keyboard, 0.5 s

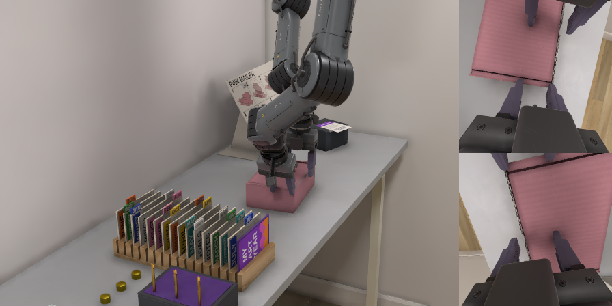R 184 688 1721, 0 100 0, -93 0 37, 60. L 127 692 1608, 19 87 45, 92 0 -39, 42. Base. Camera 1552, -1 34 94, 100 3 0

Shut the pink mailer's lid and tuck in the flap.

R> r28 s1 x1 L> d1 r29 w1 k2 j1
